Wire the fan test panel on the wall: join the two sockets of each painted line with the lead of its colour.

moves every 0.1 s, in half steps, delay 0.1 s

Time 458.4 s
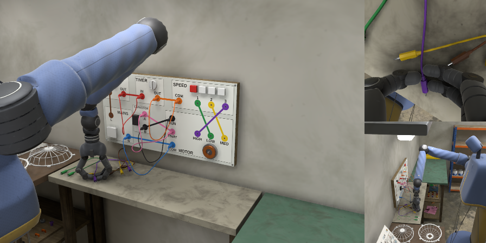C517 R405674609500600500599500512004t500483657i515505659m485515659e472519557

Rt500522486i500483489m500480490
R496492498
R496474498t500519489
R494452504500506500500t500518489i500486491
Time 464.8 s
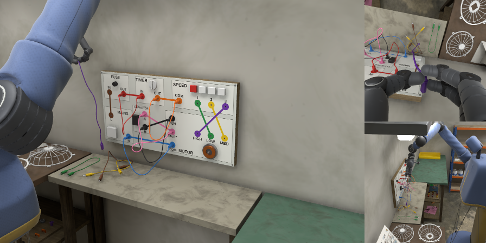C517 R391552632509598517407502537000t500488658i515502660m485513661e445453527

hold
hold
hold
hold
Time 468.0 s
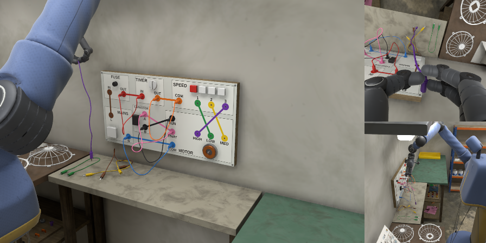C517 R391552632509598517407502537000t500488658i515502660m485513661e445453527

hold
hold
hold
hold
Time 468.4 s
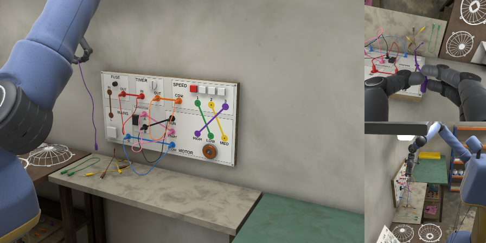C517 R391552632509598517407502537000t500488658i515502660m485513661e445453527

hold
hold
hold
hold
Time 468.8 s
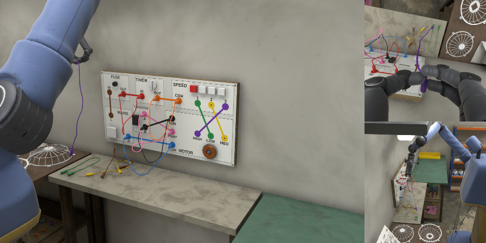C517 R391552632509598517407502537000t500488658i515502660m485513661e445453527

hold
hold
hold
hold
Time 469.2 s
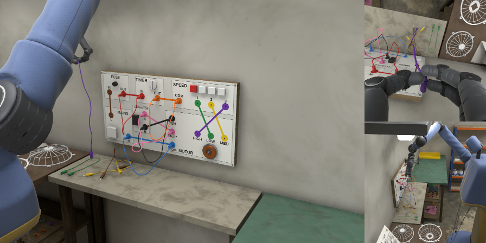C517 R391552632509598517407502537000t500488658i515502660m485513661e445453527

hold
hold
hold
hold
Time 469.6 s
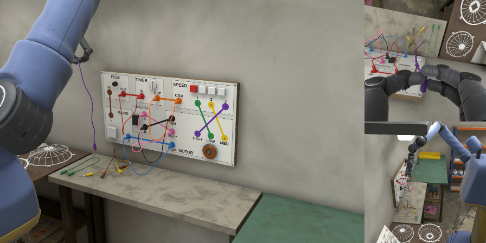C517 R391552632509598517407502537000t500488658i515502660m485513661e445453527

hold
hold
hold
hold
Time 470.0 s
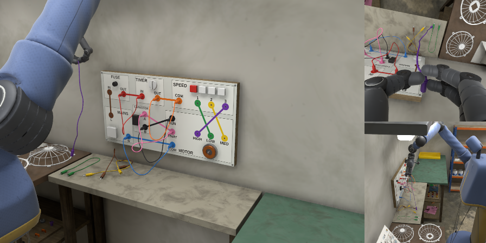C517 R391552632509598517407502537000t500488658i515502660m485513661e445453527

hold
hold
hold
hold
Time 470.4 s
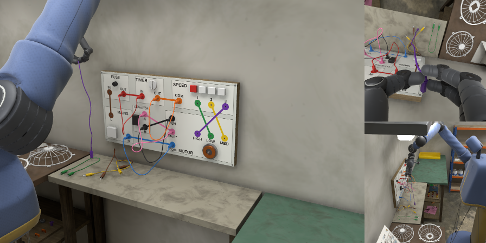C517 R391552632509598517407502537000t500488658i515502660m485513661e445453527

hold
hold
hold
hold
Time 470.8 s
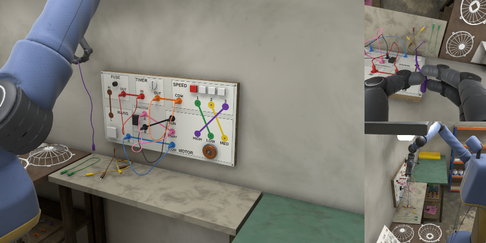C517 R391552632509598517407502537000t500488658i515502660m485513661e445453527

hold
hold
hold
hold
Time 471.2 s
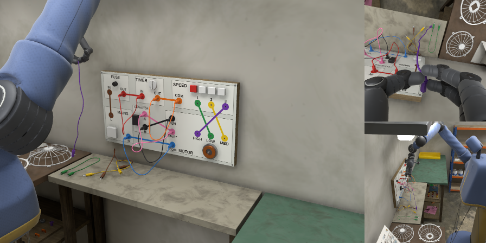C517 R391552632509598517407502537000t500488658i515502660m485513661e445453527

hold
hold
hold
hold
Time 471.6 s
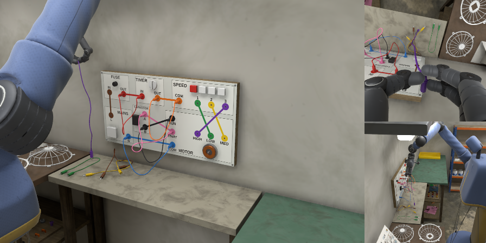C517 R391552632509598517407502537000t500488658i515502660m485513661e445453527

hold
hold
hold
hold
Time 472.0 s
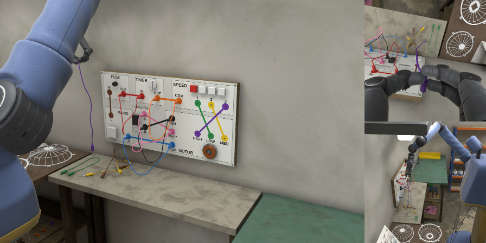C517 R391552632509598517407502537000t500488658i515502660m485513661e445453527

hold
hold
hold
hold
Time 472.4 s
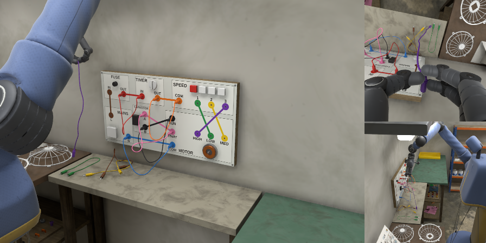C517 R391552632509598517407502537000t500488658i515502660m485513661e445453527

hold
hold
hold
hold
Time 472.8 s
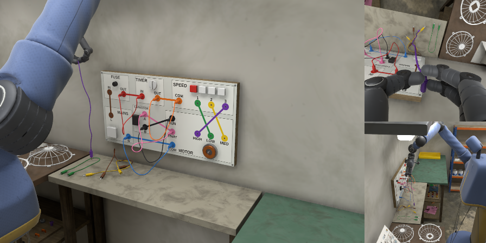C517 R391552632509598517407502537000t500488658i515502660m485513661e445453527

hold
hold
hold
hold
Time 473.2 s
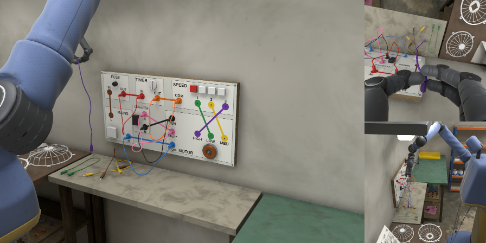C517 R391552632509598517407502537000t500488658i515502660m485513661e445453527

hold
hold
hold
hold
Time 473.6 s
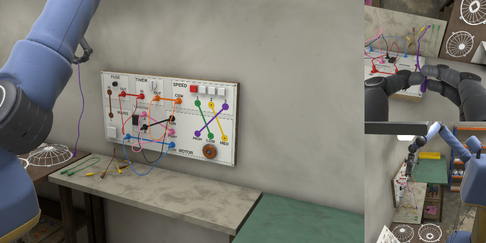C517 R391552632509598517407502537000t500488658i515502660m485513661e445453527

hold
hold
hold
hold
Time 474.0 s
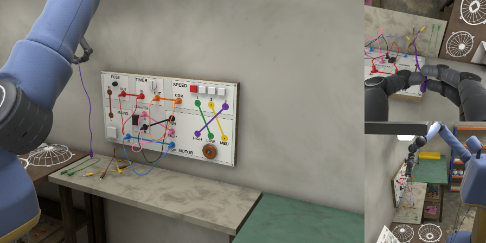C517 R391552632509598517407502537000t500488658i515502660m485513661e445453527

hold
hold
hold
hold
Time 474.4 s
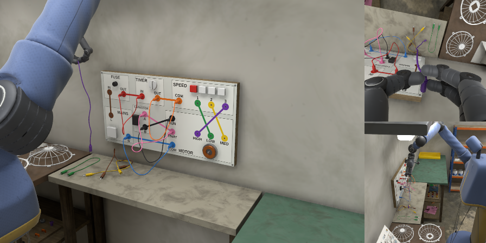C517 R391552632509598517407502537000t500488658i515502660m485513661e445453527

hold
hold
hold
hold
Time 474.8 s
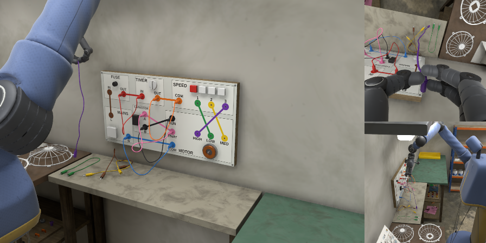C517 R391552632509598517407502537000t500488658i515502660m485513661e445453527

hold
hold
hold
hold
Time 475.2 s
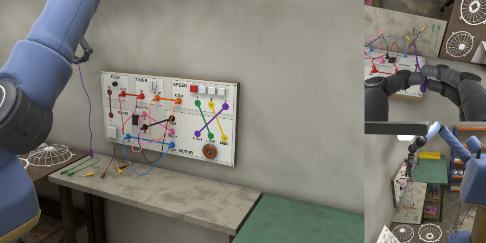C517 R391552632509598517407502537000t500488658i515502660m485513661e445453527

hold
hold
hold
hold
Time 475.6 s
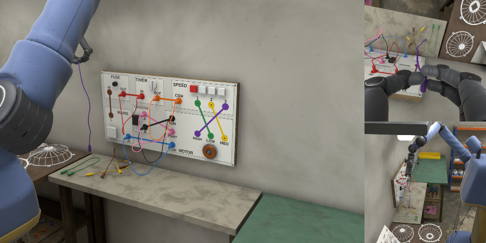C517 R391552632509598517407502537000t500488658i515502660m485513661e445453527

hold
hold
hold
hold
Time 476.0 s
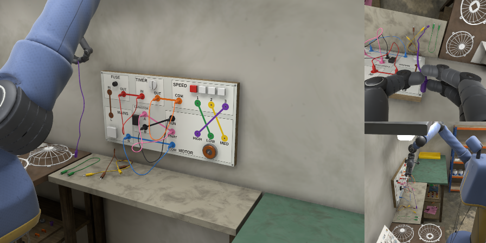C517 R391552632509598517407502537000t500488658i515502660m485513661e445453527

hold
hold
hold
hold
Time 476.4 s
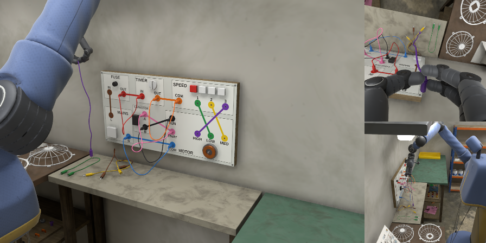C517 R391552632509598517407502537000t500488658i515502660m485513661e445453527

hold
hold
hold
hold
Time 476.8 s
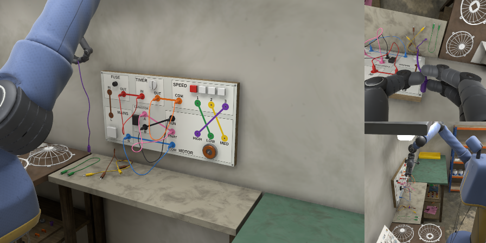C517 R391552632509598517407502537000t500488658i515502660m485513661e445453527

hold
hold
hold
hold
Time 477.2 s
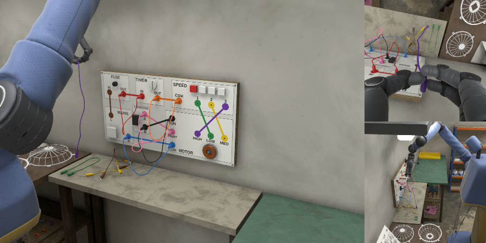C517 R391552632509598517407502537000t500488658i515502660m485513661e445453527

hold
hold
hold
hold
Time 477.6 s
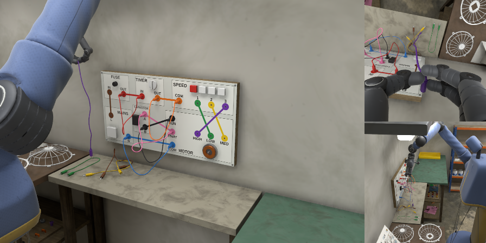C517 R391552632509598517407502537000t500488658i515502660m485513661e445453527

hold
hold
hold
hold
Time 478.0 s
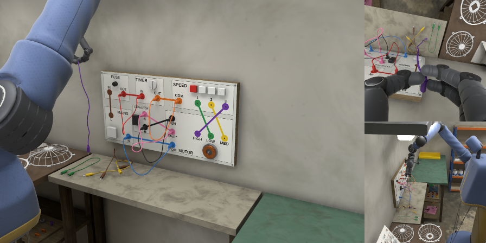C517 R391552632509598517407502537000t500488658i515502660m485513661e445453527

hold
hold
hold
hold
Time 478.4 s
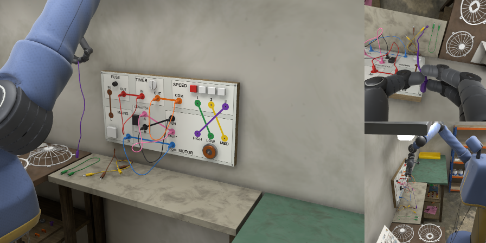C517 R391552632509598517407502537000t500488658i515502660m485513661e445453527

hold
hold
hold
hold
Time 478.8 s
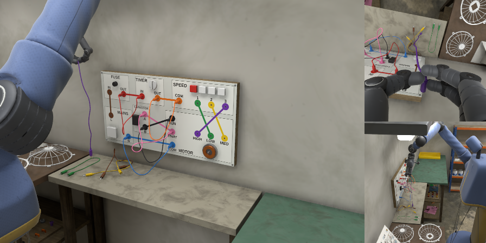C517 R391552632509598517407502537000t500488658i515502660m485513661e445453527

hold
hold
hold
hold
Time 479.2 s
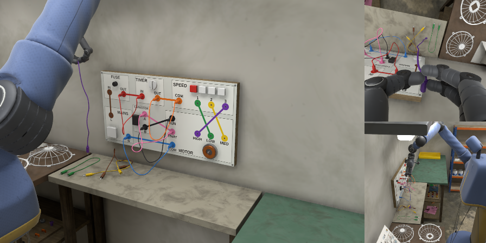C517 R391552632509598517407502537000t500488658i515502660m485513661e445453527

hold
hold
hold
hold
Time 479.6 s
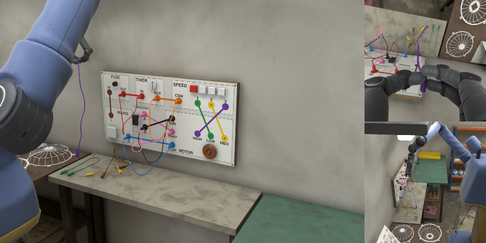C517 R391552632509598517407502537000t500488658i515502660m485513661e445453527

hold
hold
hold
hold
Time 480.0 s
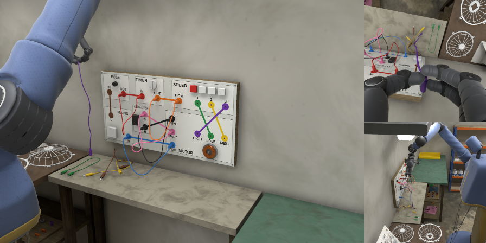C517 R391552632509598517407502537000t500488658i515502660m485513661e445453527

hold
hold
hold
hold
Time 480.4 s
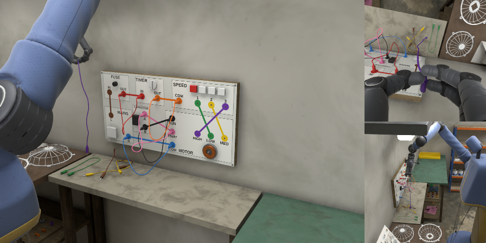C517 R391552632509598517407502537000t500488658i515502660m485513661e445453527

hold
hold
hold
hold
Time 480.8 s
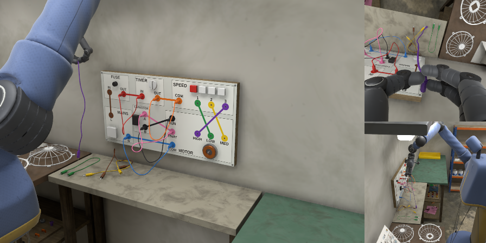C517 R391552632509598517407502537000t500488658i515502660m485513661e445453527

hold
hold
hold
hold
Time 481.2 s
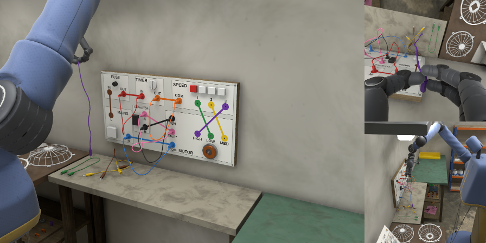C517 R391552632509598517407502537000t500488658i515502660m485513661e445453527

hold
hold
hold
hold
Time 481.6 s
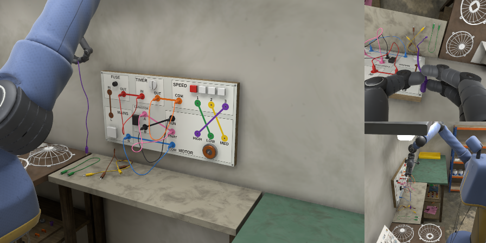C517 R391552632509598517407502537000t500488658i515502660m485513661e445453527

hold
hold
hold
hold
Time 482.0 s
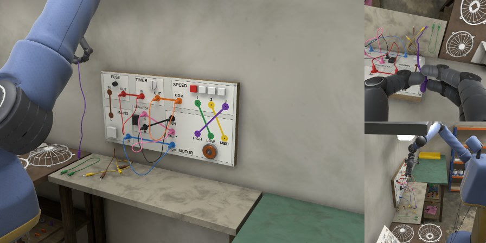C517 R391552632509598517407502537000t500488658i515502660m485513661e445453527

hold
hold
hold
hold
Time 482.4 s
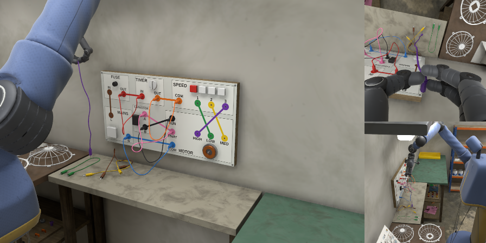C517 R391552632509598517407502537000t500488658i515502660m485513661e445453527

hold
hold
hold
hold
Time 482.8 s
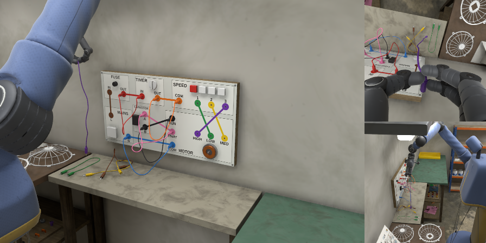C517 R391552632509598517407502537000t500488658i515502660m485513661e445453527

hold
hold
hold
hold
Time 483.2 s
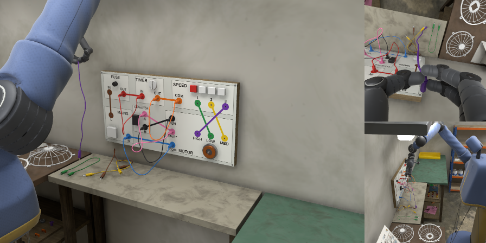C517 R391552632509598517407502537000t500488658i515502660m485513661e445453527

hold
hold
hold
hold
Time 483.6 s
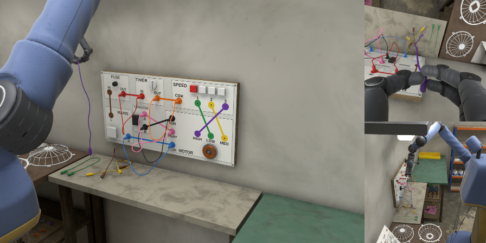C517 R391552632509598517407502537000t500488658i515502660m485513661e445453527

hold
hold
hold
hold
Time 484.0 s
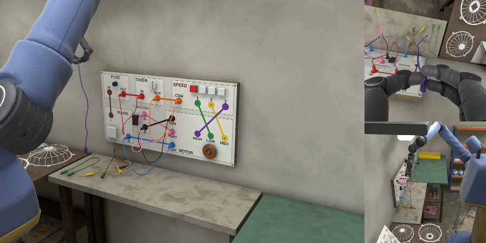C517 R391552632509598517407502537000t500488658i515502660m485513661e445453527

hold
hold
hold
hold
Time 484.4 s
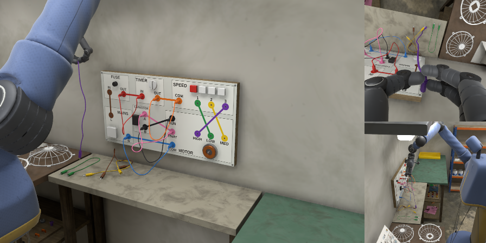C517 R391552632509598517407502537000t500488658i515502659m485513661e445453527

hold
hold
hold
hold
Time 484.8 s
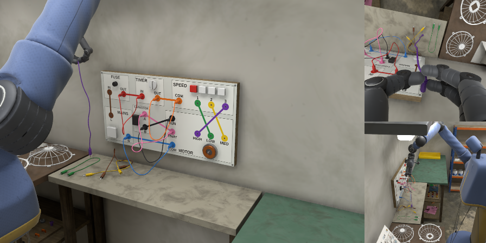C517 R391552632509598517407502537000t500488658i515502659m485513661e445453527

hold
hold
hold
hold
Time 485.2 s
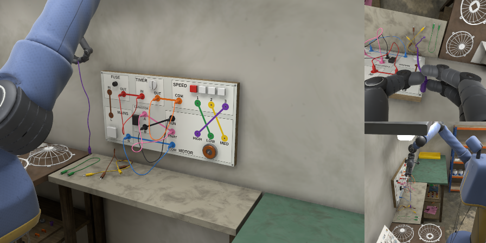C517 R391552632509598517407502537000t500488658i515502659m485513661e445453527

hold
hold
hold
hold
